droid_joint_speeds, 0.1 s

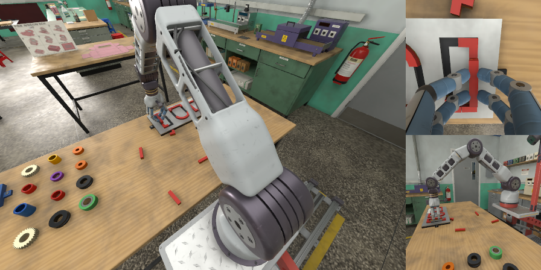R joints 2 48 86 1 46 -95, 915 -21 51, -1 1 -100, -4 100 1, 8, tips 18 -11 146, 18 13 146, -18 12 146, -18 -12 146. Torso joints 424. Base. Head -36 47. Camera 270 143 574, 55 -40 -74, -59 -81 0

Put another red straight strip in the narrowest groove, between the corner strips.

[0.00, 0.04, 0.02, -0.03, -0.09, 0.03, 1.00, 0.000, 0.000, 0.000, 0.000, 0.000, 0.000, 0.000, 0.000, 0.000, 0.000, 0.000, 0.000, 0.000, 0.000, 0.000, 0.00, 0.00, 0.00]
